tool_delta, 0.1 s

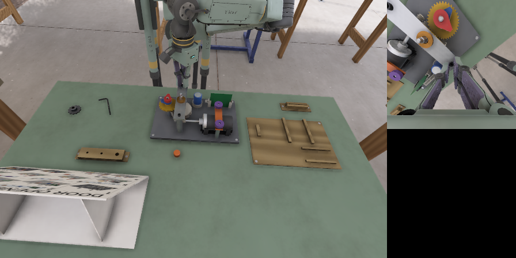R -17 457 554, 1 100 1, -67 0 74, 9. Base. Camera 1411, 3 80 60, 100 -4 0

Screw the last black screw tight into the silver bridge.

R500496501500500560491 B500500500
